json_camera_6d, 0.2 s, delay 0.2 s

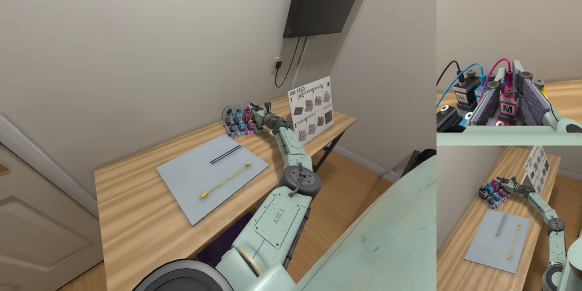R 197 -228 863, -43 -60 68, 90 -29 31, 11. Base. Head -32 41. Camera 524, 0 -75 -66
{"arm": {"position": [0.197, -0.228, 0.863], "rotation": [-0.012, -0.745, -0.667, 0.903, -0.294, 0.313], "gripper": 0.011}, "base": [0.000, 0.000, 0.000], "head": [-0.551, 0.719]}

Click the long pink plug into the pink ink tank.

{"arm": {"position": [0.194, -0.233, 0.869], "rotation": [-0.014, -0.744, -0.668, 0.906, -0.292, 0.307], "gripper": 0.007}, "base": [0.000, 0.000, 0.000], "head": [-0.551, 0.719]}
